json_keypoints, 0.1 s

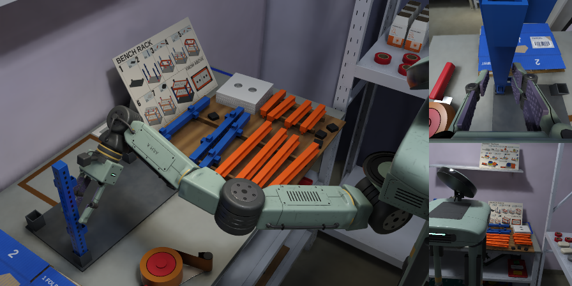R 834 402 185, 5 74 -67, 100 -5 1, 39. Base. Camera 134 876 1043, 42 -65 -63, -83 -56 2
{"arm": {"points": [828.5, 313.1, 266.1, 804.4, 403.2, 185.0, 863.5, 400.0, 185.4]}, "base": [0.0, 0.0, 0.000]}

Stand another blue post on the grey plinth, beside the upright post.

{"arm": {"points": [824.7, 286.0, 282.9, 803.5, 377.3, 202.4, 862.5, 371.5, 202.1]}, "base": [-0.2, 0.3, 0.000]}
